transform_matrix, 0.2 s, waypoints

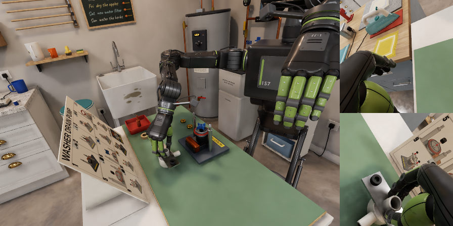R 584 -236 67, 1 1 -100, 99 14 1, 19, tips 15 31 124, 24 64 125, 6 64 125, -10 40 60, -21 40 55. L 526 94 304, 0 0 -100, -100 0 0, 96, tips 15 12 123, 21 -106 124, 4 -106 125, -13 -107 122, -28 -104 102. Base. Camera 911 131 496, -62 -61 -49, -64 76 -12
right matrix: -0.139 0.990 0.007 0.584 0.990 0.139 0.012 -0.236 0.010 0.009 -1.000 0.067; gripper: 0.019; thumb: 0.015 0.031 0.124; index: 0.024 0.064 0.125; middle: 0.006 0.064 0.125; ring: -0.010 0.040 0.060; little: -0.021 0.040 0.055
left matrix: 0.000 -1.000 -0.002 0.526 -1.000 0.000 0.002 0.094 -0.002 0.002 -1.000 0.304; gripper: 0.096; thumb: 0.015 0.012 0.123; index: 0.021 -0.106 0.124; middle: 0.004 -0.106 0.125; ring: -0.013 -0.107 0.122; little: -0.028 -0.104 0.102
base: 0.000 0.000 0.000

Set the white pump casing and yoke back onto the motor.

right gripper: 0.004; thumb: 0.017 0.047 0.119; index: 0.023 0.056 0.123; middle: 0.006 0.057 0.123; ring: -0.010 0.041 0.057; little: -0.021 0.040 0.053
